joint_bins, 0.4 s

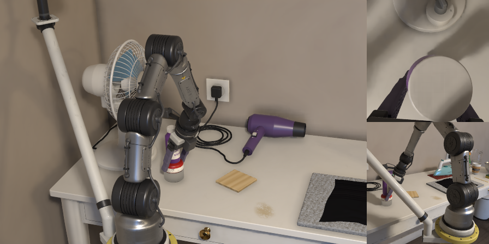R joints -38 17 31 99 48 31 74, 283 340 53, -10 41 -91, 97 23 0, 61. Camera -479 -1092 981, 44 78 -44, 86 -51 -5

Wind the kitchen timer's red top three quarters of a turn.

118 116 132 144 156 95 163 163
